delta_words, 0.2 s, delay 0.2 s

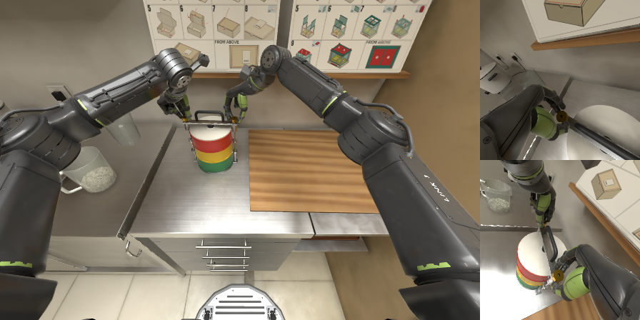R -19 323 518, -13 98 -15, -76 0 65, 24, tips 14 27 124, 24 66 125, 6 66 125, -10 40 62, -22 39 56. L -197 320 528, 13 98 15, 76 0 -65, 24, tips 15 -27 125, 23 -66 125, 7 -66 125, -10 -40 63, -21 -39 58. Base. Head 0 46. Camera 547, 0 72 69, 100 0 0

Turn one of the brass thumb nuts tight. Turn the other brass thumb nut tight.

R right 1 near 1 cw 17 tipright 1 close 21t503524493i499488497m500489497r500500501l501501501 L right 2 down 1 near 2 cw 17 close 22t502476492i499511497m499512495r500500500l500500499 B500500500
